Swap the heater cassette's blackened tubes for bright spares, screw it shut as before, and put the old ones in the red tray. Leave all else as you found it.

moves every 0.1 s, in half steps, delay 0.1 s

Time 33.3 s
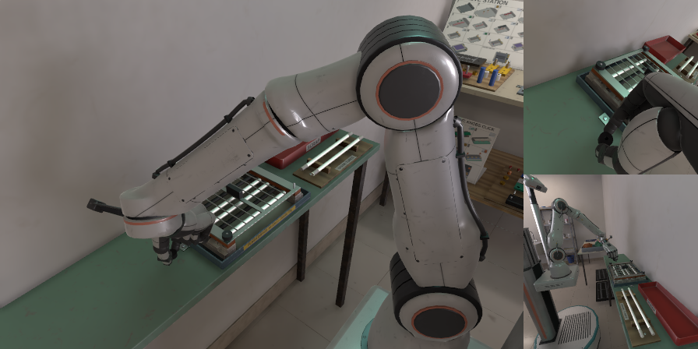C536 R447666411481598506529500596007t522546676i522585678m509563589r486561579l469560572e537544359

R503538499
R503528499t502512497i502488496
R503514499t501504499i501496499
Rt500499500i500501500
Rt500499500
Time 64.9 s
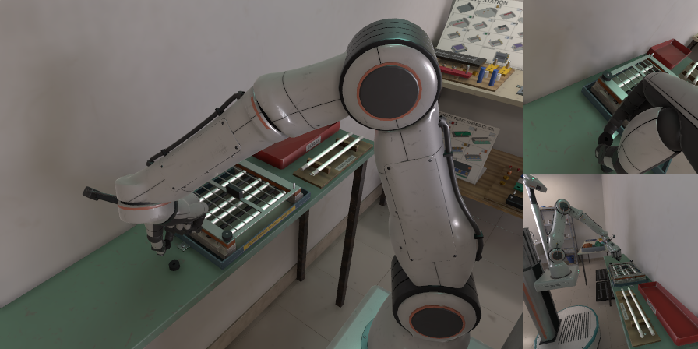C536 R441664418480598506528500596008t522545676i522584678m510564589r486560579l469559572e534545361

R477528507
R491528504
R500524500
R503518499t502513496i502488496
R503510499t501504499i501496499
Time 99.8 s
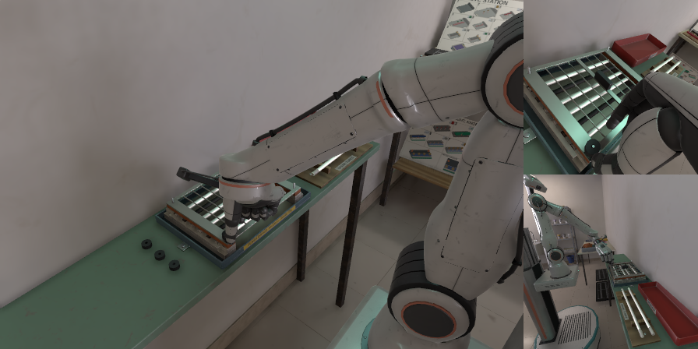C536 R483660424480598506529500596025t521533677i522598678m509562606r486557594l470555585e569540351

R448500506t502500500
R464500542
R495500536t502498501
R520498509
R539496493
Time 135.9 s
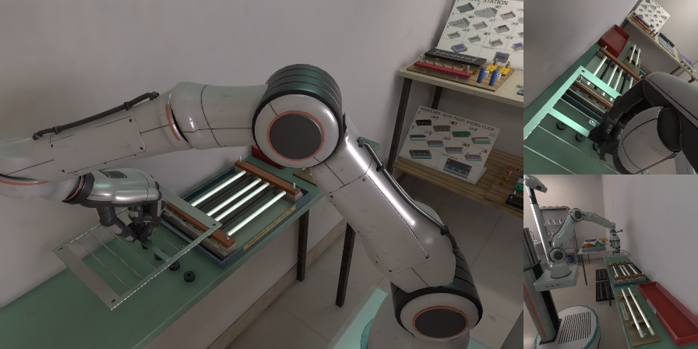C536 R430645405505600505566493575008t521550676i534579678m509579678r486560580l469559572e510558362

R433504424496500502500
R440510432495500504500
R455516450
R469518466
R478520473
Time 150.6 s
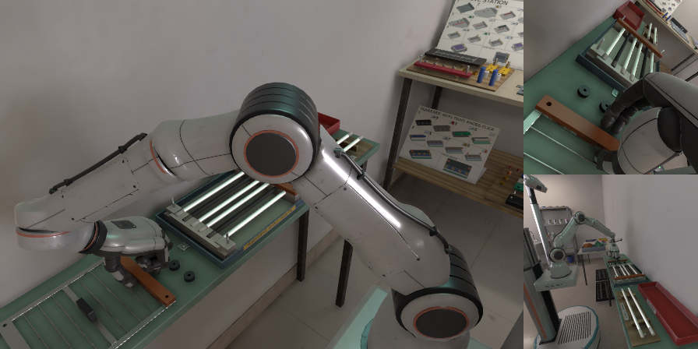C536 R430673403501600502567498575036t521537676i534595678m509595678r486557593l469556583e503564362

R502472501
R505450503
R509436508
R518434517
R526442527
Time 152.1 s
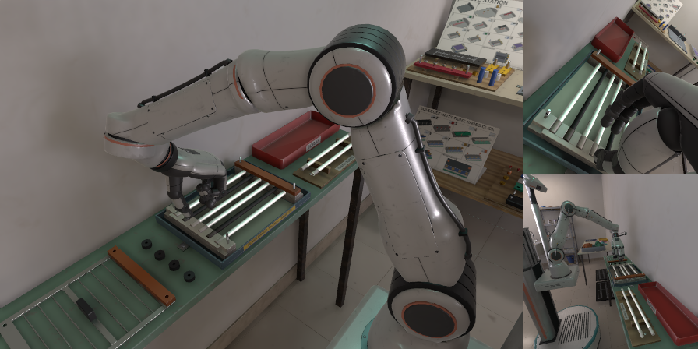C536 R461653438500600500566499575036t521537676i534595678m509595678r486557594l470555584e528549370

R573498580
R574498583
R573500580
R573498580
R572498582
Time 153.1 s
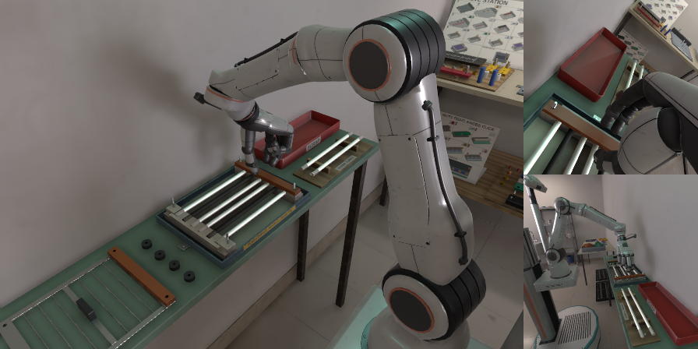C536 R499653481499600499567502575036t521537676i534595678m509595678r486557594l470555584e541547381

R505514503
hold
hold
hold
hold
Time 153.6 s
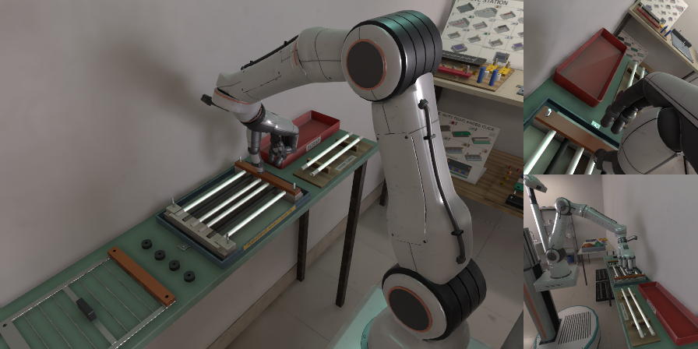C536 R501656484500600500566500575036t521537676i534595678m509595678r486557594l470555584e540548383

hold
hold
R499498497
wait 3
R503508499
R503518499
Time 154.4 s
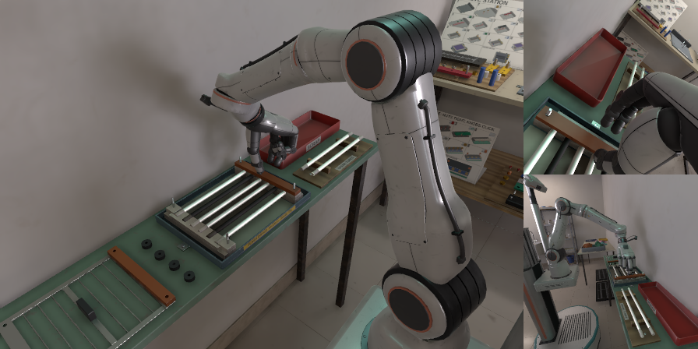C536 R501656484500600500566500575036t521537676i534595678m509595678r486557594l470555584e540548383

R503530499
R500534500
R501532498
R501522498
R501510498
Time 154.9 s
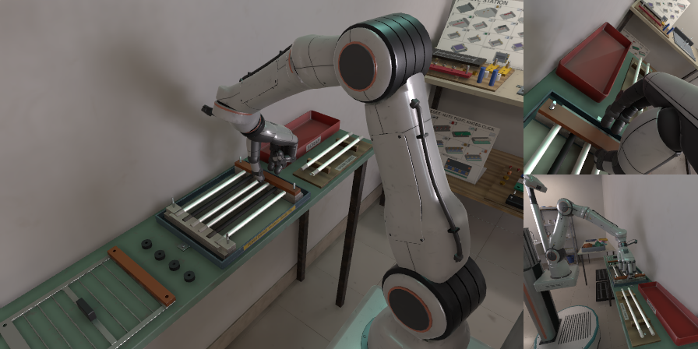C536 R501664484500600500566500575036t521537676i534595678m509595678r486557594l470555584e538549385

hold
hold
Rt500504500i500495500m500495500
hold
Rt500504500i500495500m500495500
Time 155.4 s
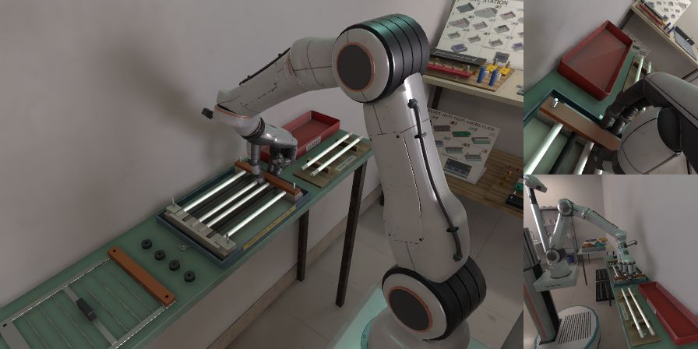C536 R500665484500600500566500575032t522539677i534593678m509593678r486557594l470555584e538550386

Rt500504500i500494500m500495500
Rt499504500i500495500m500495500
Rt499504500i500499500m500495500
Rt499499500i500500499m500494500
Rt500504499i500495499m500498499
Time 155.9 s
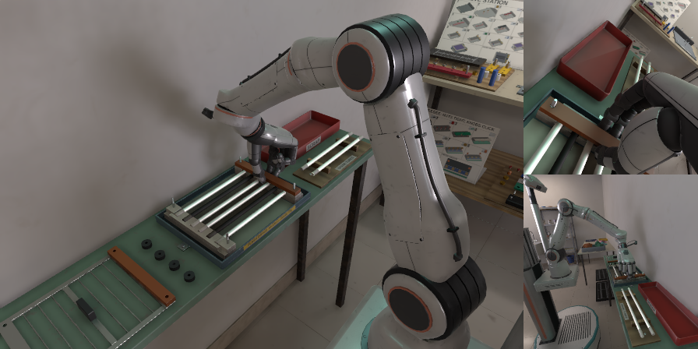C536 R501665484500600500566500575023t522543677i534588679m509586678r486557594l470555584e538550386

Rt500508498i499494499m499496498r500500497l500501498
Rt500510498i499494499r500500496l500501497
Rt500510498i499495499m500496498r500500496l501500496
Rt500511498m500495498r500500496l501501496
Rt501512497i499494498m500494498r500500496
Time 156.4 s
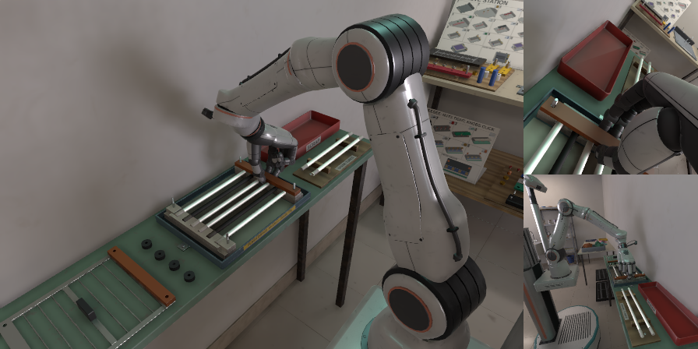C536 R500665484500600500566500575020t522544677i533585678m509585678r486557590l470556581e538550386

Rt501513497i499493498m499493498r500501496l500501497
Rt501514496m499493497l500501498
R503498499t501515496i499493498m500493497r499501497l500501497
R500496500499500497500t501516496i499492498m500492497r499501497l500501497
R499492502498500496500t501516495r500501496l500501497
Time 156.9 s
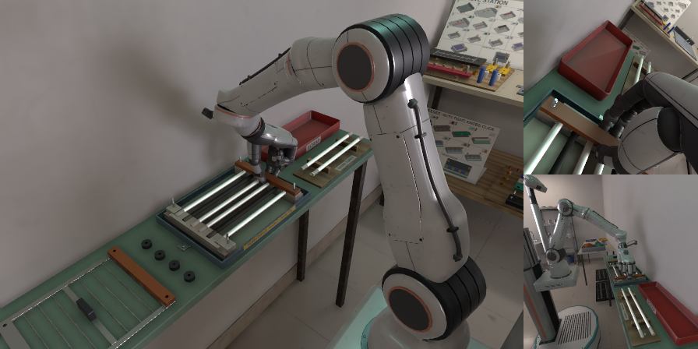C536 R501665484500600500566500575019t522544677i534585678m509585678r486558585l469558576e538550386

R497490501r500501497l500501497
R499484502m499492496r500501497
R500474500r499502498
R500468500t501517495i498491497m499491496
R501468498t502520495i498490497m500490496r500502499
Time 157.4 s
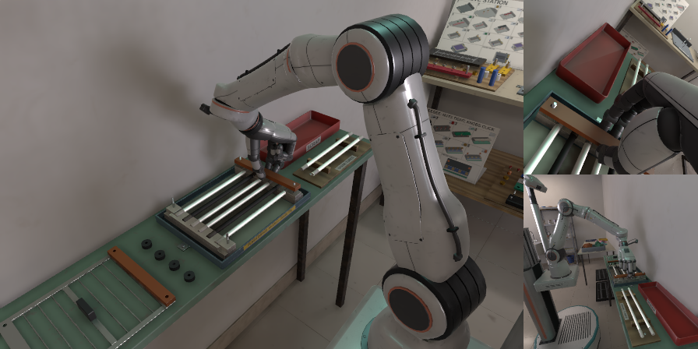C536 R500661484502600499566500575019t521545676i534585678m509585678r486560580l469559573e538550386

R503470499t502522493i498489496m500489495r500501499
R504468498t502520494i499490496m500490496l500500499
R503472499t501516495i499492497m499492496
R501484498t502518495i499491497m499491496
Rt502521494i498490497m499490496
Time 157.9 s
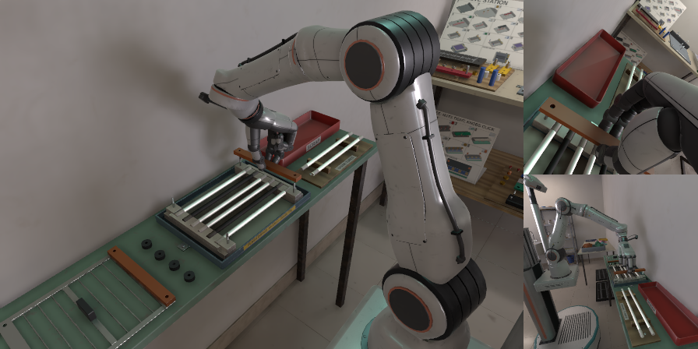C536 R500654484502600499566500575019t521545677i534584678m509585678r486561580l468559572e540548383

Rt502523493i498489496m499489495
hold
R501492498
R500480496
R487474483
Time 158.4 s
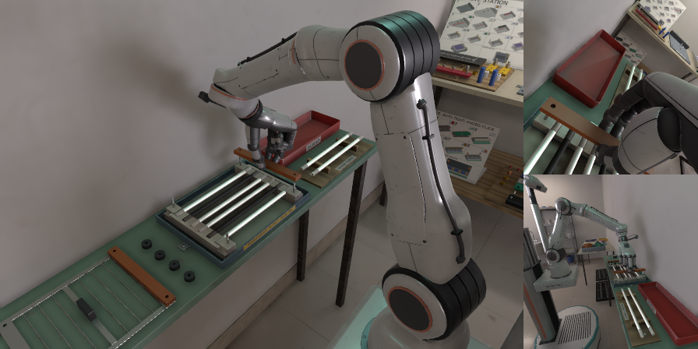C536 R500653484502600499566500575018t521545677i534584678m508585678r486561580l468559572e540548383

R464480458
R445492435
R434498422
R431498420
R429496419
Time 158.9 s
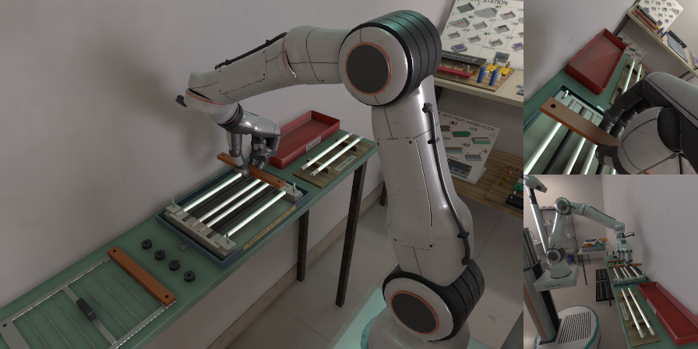C536 R488650470502600500567499575018t521545677i534584678m508585678r486561580l468559572e539547378

R429498419499502502500
R428498418
R429498419499500502500
R429498419
R429500419
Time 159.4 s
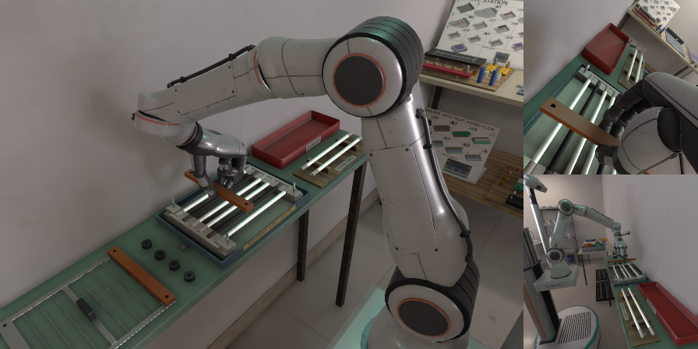C536 R468650448501600501567499574018t521545677i534584678m508585678r486561580l468559572e533547373

R429500419
R431500420
R429500419499500502500
R430498422
R431498420
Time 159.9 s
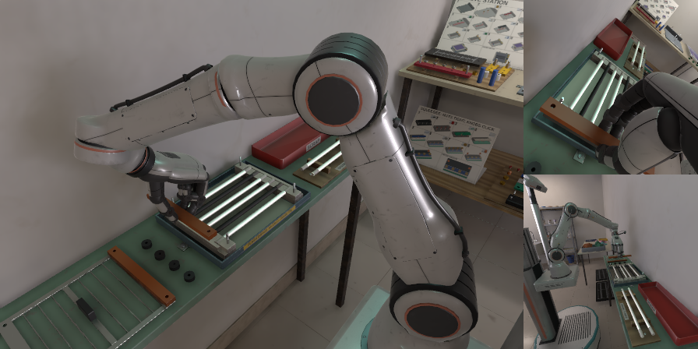C536 R449650426501600501567498574018t521545677i534584678m508585678r486561580l468559572e523551368

R429504419
R430512422499500502500
R442530436
R460554453
R478560473
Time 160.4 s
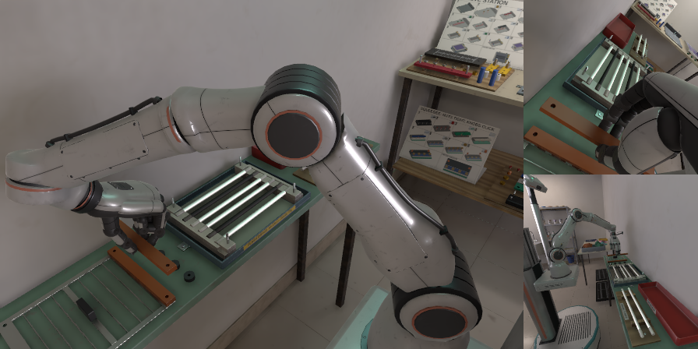C536 R431655406501600502567498574018t521545677i534584678m508585678r486561580l468559572e510558363

R493544489
R499524497
hold
hold
hold
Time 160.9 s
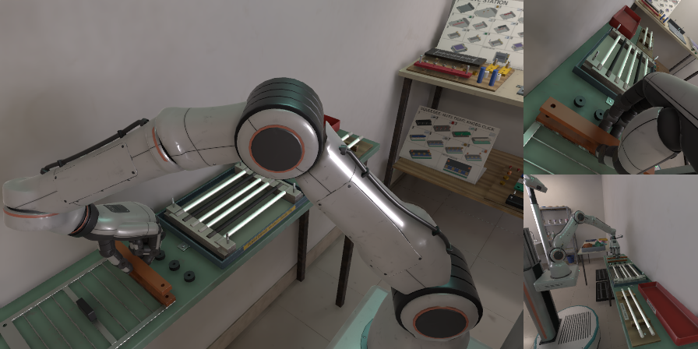C536 R429664404501600501567499574018t521545677i534584678m508585678r486561580l468559572e505562362

hold
hold
R505498503
hold
hold
hold
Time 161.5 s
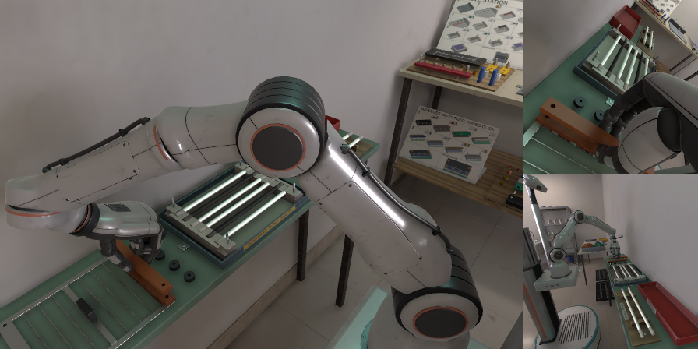C536 R429664404501600501567499574018t521545677i534584678m508585678r486561580l468559572e505562363

R503504499
R502512501502498501500
R502520501
R503522499
R503522499
R502516501t501517495i498491497m500492497
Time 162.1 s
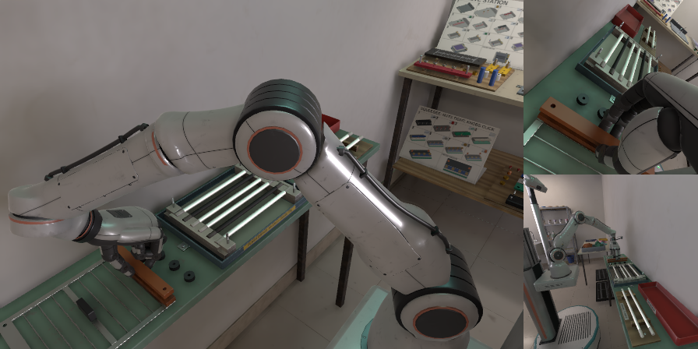C536 R429668404501600502567499575018t521545677i534584678m508585678r486561580l468559572e504563363

R502506501t500506499i499497499m500497499
Rt500499500i500501500m500501500
Rt500499500i500501500m500501500
Rt500498500i500502500m500502500
Rt500498500i500502500m500502500
Rt500495500i500507500m500507500r500499502l500499502
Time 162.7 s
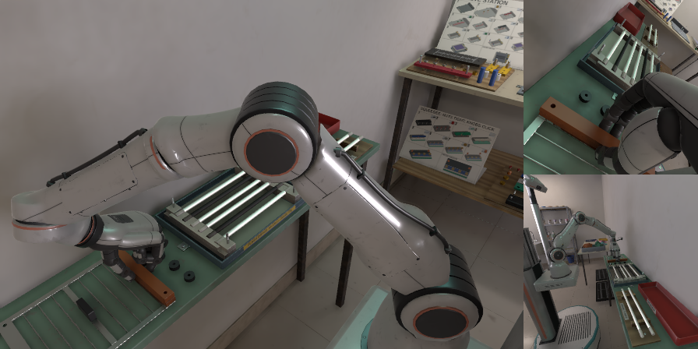C536 R429670404500600502567499575023t521542677i533586678m509586678r486561580l468559572e503564363

Rt500494500i500508500m500508500r500498506
Rt500497500r500498505l501497507
Rr500498509l501499504
Rl502498508
Rr500499507
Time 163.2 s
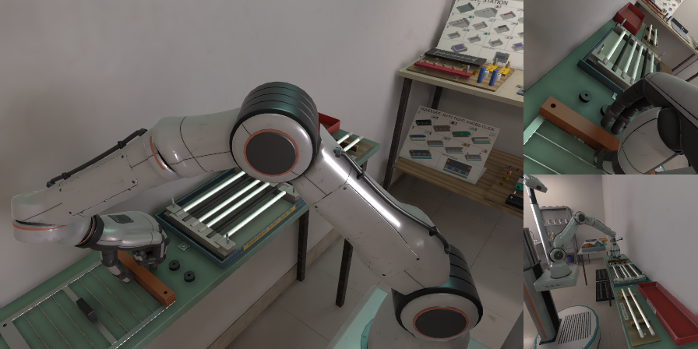C536 R429670404500600502567499575036t521537677i533595678m509595678r486558586l469556578e503564363

Rr500500503l501499506
Rr500500503
hold
hold
R503488499
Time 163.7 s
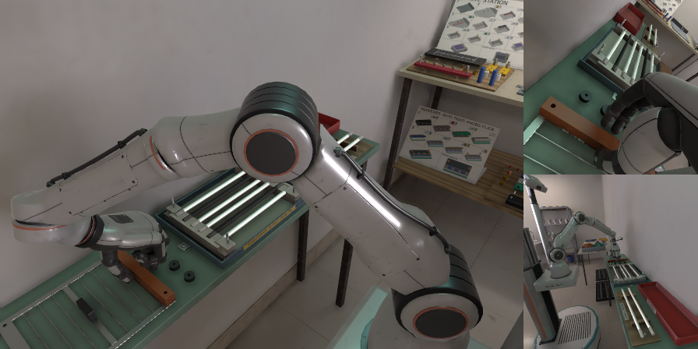C536 R429670404500600502567499575036t521538677i533595678m509595678r486557594l470555585e503564363

R502474501
R502454501
R502440501
R503434499
R503436499
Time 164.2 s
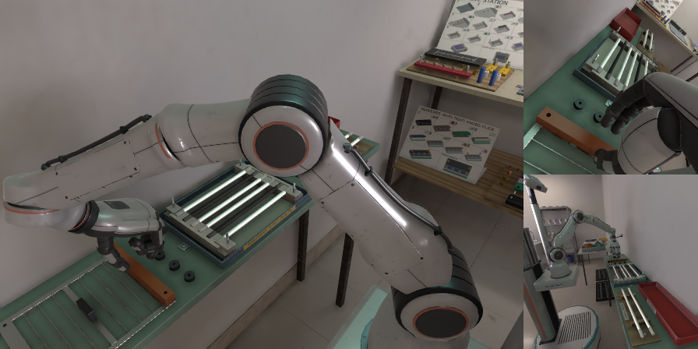C536 R429660404500600501567499575036t521538677i533595678m509595678r486557594l470555585e506561362

R502450501
R503468502
R503484502
hold
hold
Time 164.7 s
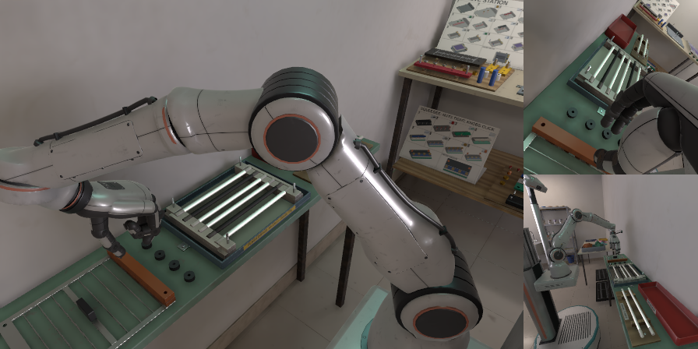C536 R429650404500600501567499575036t521538677i533595678m509595678r486557594l470555585e509559362

hold
hold
Rt500495501i499508502m500495496
Rt500479503i497526504m498477480
Rt500460501i495542501m499467455
Rt500455498i491542497m501474438
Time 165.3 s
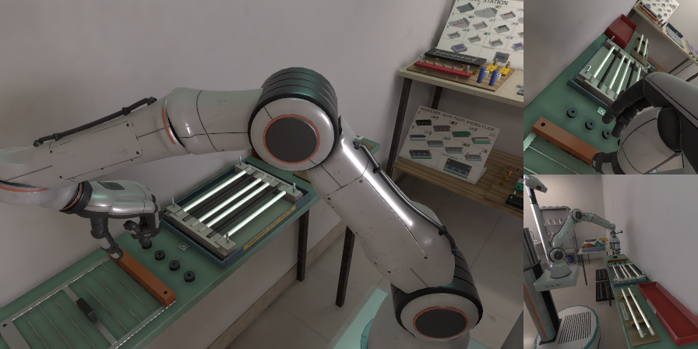C536 R429651404500600502567499575049t521526679i532612682m507580666r486557594l470555585e509559362

Rt501466495i492528494m502490451
Ri493513496
Rm500501491
Rt500498500
hold
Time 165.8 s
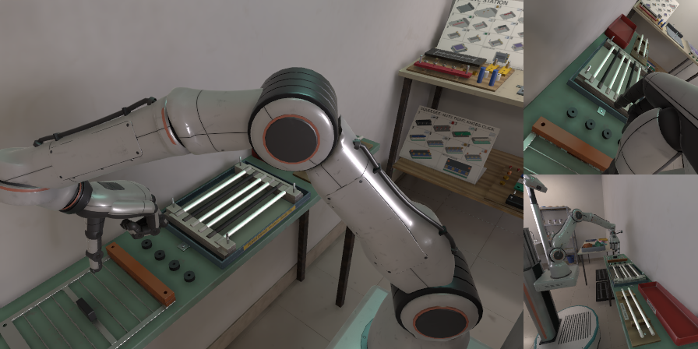C536 R429651404500600502567499575100t522484675i521649676m509562607r486557594l470555585e509559362

hold
hold
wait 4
R506498506500496500500t500508502i500490502
R512498514500490500500t500514502i500485502
R522496529500480500500t500516501i500483501
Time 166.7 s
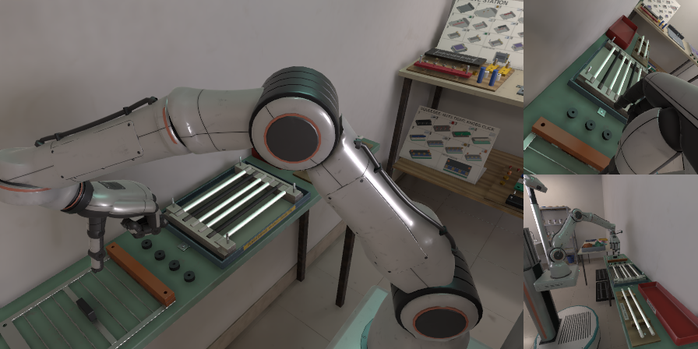C536 R429651405500600502565499576093t522488676i521643678m509562605r486557594l470555585e509559362

R530496541500472500500t500511500i500488500
R536496549500466500500t500509500i500489500
R539498553502464501500t500511500i500488500
R540498554502464501500t500512500i500488500
R540496554502462501500t500510500i500488500
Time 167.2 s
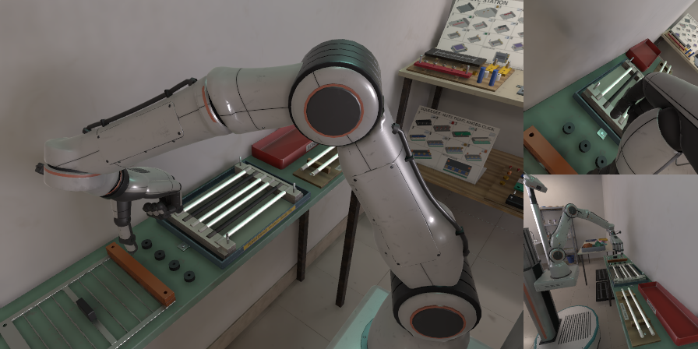C536 R437651417500600501541499591062t522508677i521620678m509562605r486557594l470555585e521551363

R539496556502462501500t500510500i500488500
R539496556502464501500t500509500i500488500
R539496556502464501500t500509500i500488500
R540496554503462502500t500510500i500488500
R540496554503462502500t500510500i500488500
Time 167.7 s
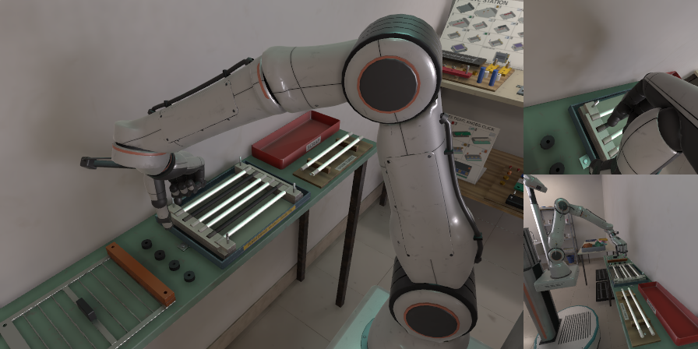C536 R447651432500600501506499600038t522523677i522602678m509562605r486557594l470555585e536545364

R539496556502462501500t500511500i500487500
R538496557502464501500t500512500i501487500
R540498558503464502500t500512500i501487500
R539496556502464504500t499512500i500494500
R539496556502462501500t499512500i500496500
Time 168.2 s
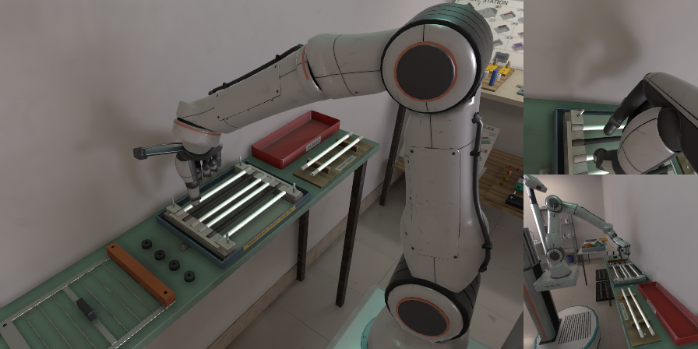C536 R457651447499600502471498596011t522540677i523583679m509562605r486557594l470555585e547542364

R535496551502466501500t500505500i500498500
R533498547502472501500t501505498i501492498m500500499r500500499l500500499
R530496541503474502500t500504500i500499500m500500501r500499500l501500500
R523498532503476502500t501506498i501496498m500500499r500500499
R518500525502476501500t501513497i502490497m500500496r500500497l501501497
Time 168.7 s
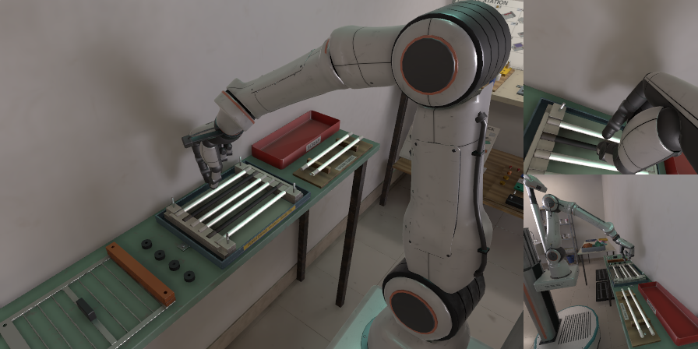C536 R465651459498600502444497583000t521550676i523578678m509562605r486557593l470555584e552542366

R516502524500476500500t500501500i500502500m500500501r500500501l500500501
R518506525502478501500t500502500i500499500m500500501r499500500l500500499
R520516526502482501500t499497502i499506502m500500503r500500502l500499502
R522532527i499504501
R519546523500496500500l500500501
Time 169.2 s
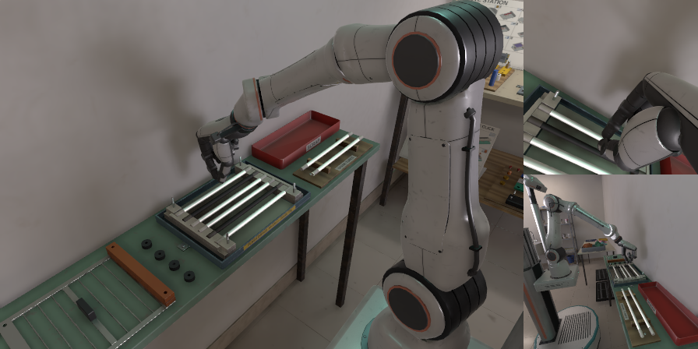C536 R469654466498600503429497571000t522554676i523578678m509562605r486557593l470555584e551542370

R511542513t500499500
R506530506
R503512499
R502502497
hold
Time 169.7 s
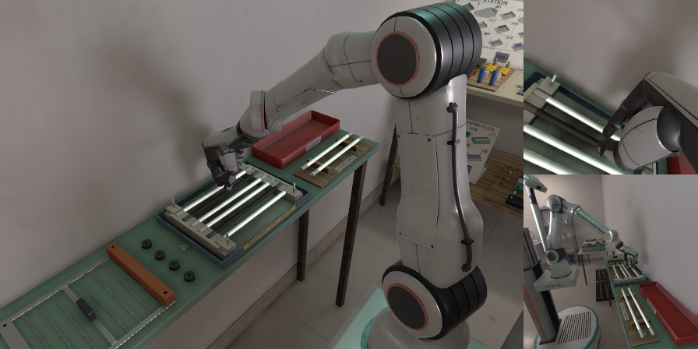C536 R471662469498600502429497570000t521552677i523580678m509562606r486557594l470555585e548544376

hold
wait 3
R499498497
hold
hold
R499506497
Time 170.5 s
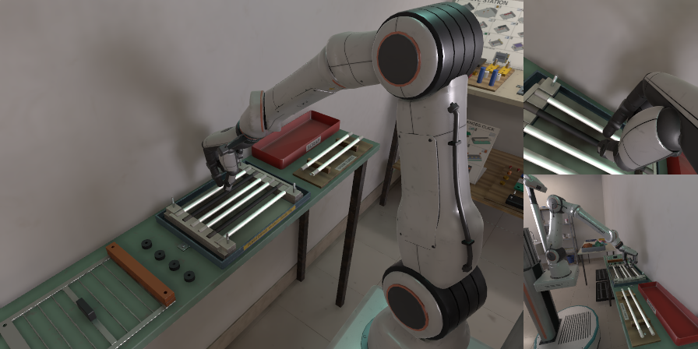C536 R471662468498600502429497570000t521552677i523580678m509562606r486557594l470555585e548544376

R500514496
R501522494
R500524496
R499526497500498500500
R501526498
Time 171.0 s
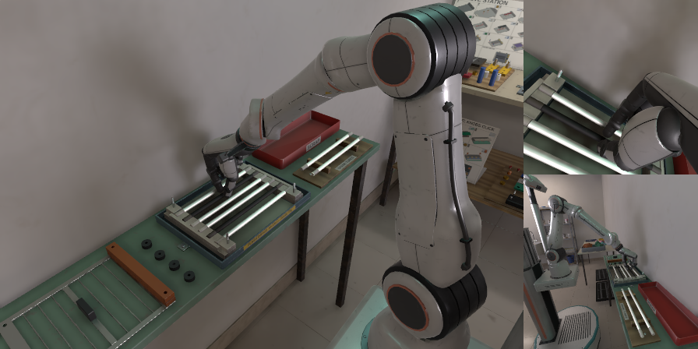C536 R470667467498600502428497570000t521552677i523580678m509562606r486557594l470555585e547544377

R504522498
R504520498
R504520498i500499500
hold
Rt499497501
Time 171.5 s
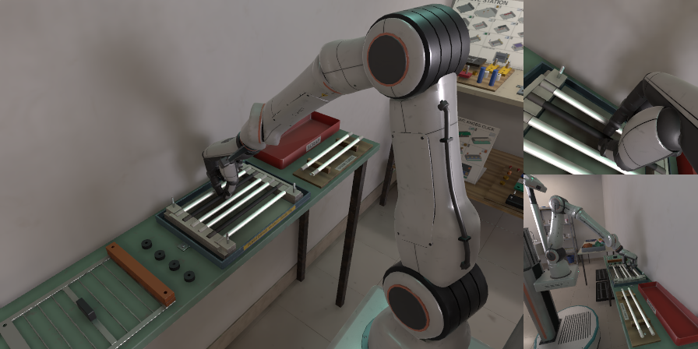C536 R470669468497600503428496569000t522554676i522582679m509562606r486557594l470555585e546545379

Ri500498500
Rt499500500i501495499
Rt500508498i502488496m500500497r500500497l501500497
Rt501515495i503481493m500499495r500500496l501501496
Rt501518494i503479492r500500496
Rm500500495r500500496l501501496
R502514497i504479492m500500495r500500496
R502510497r500500496l501501497
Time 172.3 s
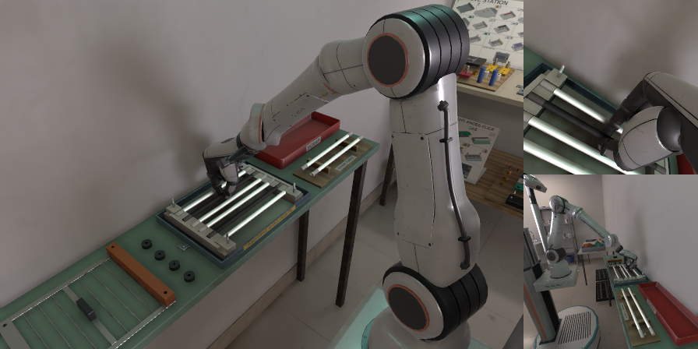C536 R470669468497600503428496569000t522555676i523581679m509561601r486557589l470556580e546545379

R501506498m500500496r500501496l500501497
R501502498m500500496r500501496l500501497
R501498498
R501496498m500500496r499501496l500501497
R501492498
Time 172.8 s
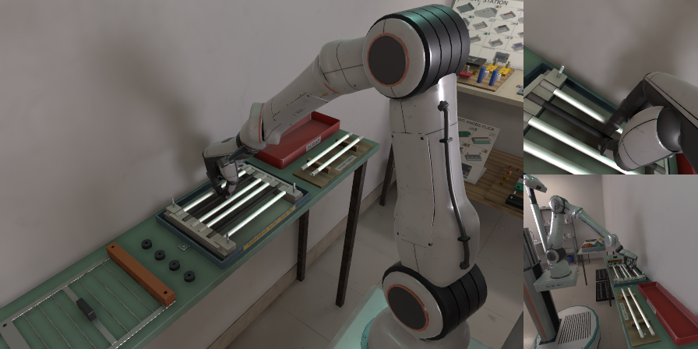C536 R470669468498600502428497569000t522555676i523581679m509562594r486558583l470558575e546545379

R501488498m500501497r499501497l500501498
R501486498t502518493i503480492m500501497r500502498l500501498
R501486498
R501484498
R500482500
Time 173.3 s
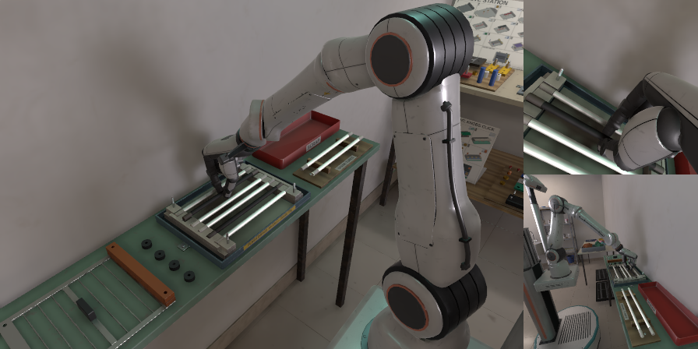C536 R470667467498600502428497569000t522554676i524580678m509563589r486560579l469560572e547545377

R500480500
R501482498
R503488499
hold
hold
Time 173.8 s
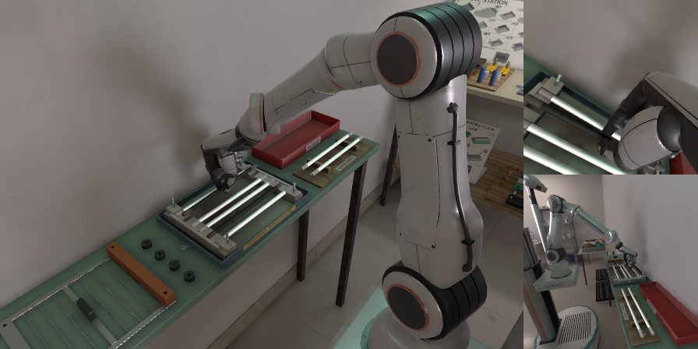C536 R470663467498600502428497569000t522554676i524580678m509563589r486560579l469560572e548544376

hold
R501486498
R504470505
R517454522
R532450544502500501500
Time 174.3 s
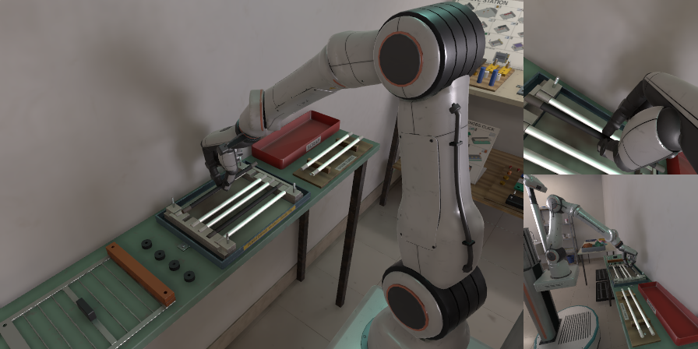C536 R470660468498600502428497569000t522554676i524580678m509563589r486560579l469560572e549543375

R548464568502502504500
R561486582502502504500
R566500590502502504500
R565500591502502504500
R566500590502502504500
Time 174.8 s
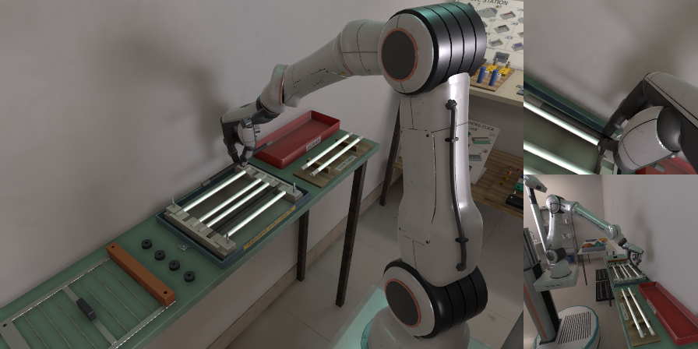C536 R483653486495600504429494570000t522554676i524580678m509563589r486560579l469560572e551545381

R565500587505502503500
R564498589505502503500t503520493i502482493m500501500r499501500
R564498589505502503500
R562498588505502503500
R562498588505502503500
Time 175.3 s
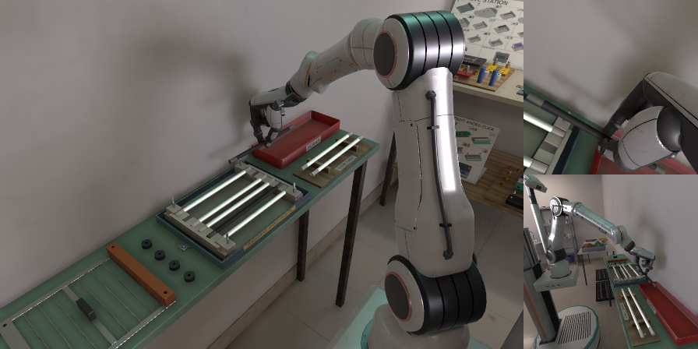C536 R500653511492599506430490570000t522554676i523580678m509564589r486561579l469560572e553551396

R563498586505502503500
R563498586505502503500
R564498589505502503500
R562502585504502505500
R552518573504502505500
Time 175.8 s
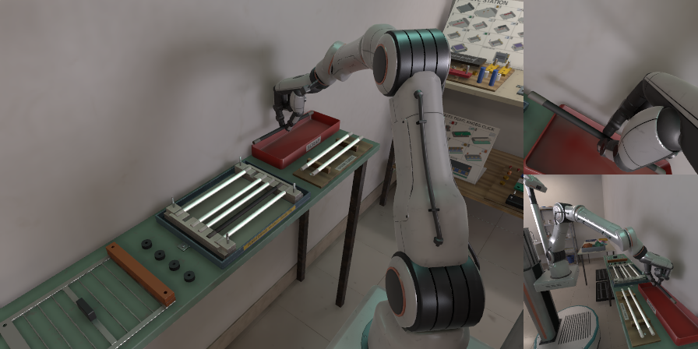C536 R516653536489599509431486571000t522554676i523580678m509564589r485561579l469560572e558562413

R541534557505502503500
R523536532
R508528510
R501514498
hold
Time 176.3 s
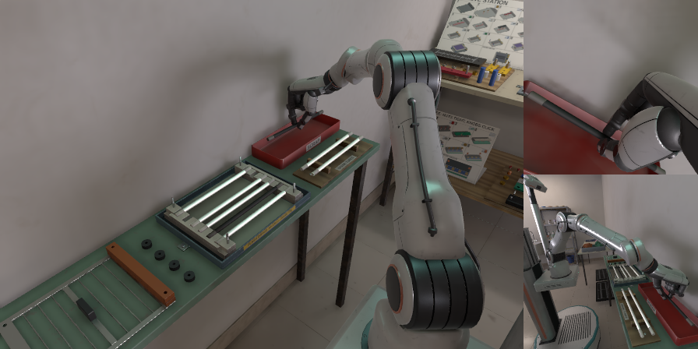C536 R525661549487599510432483571000t522554676i523580678m509564589r485561579l469560572e562574424

hold
hold
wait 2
R498496496
hold
hold
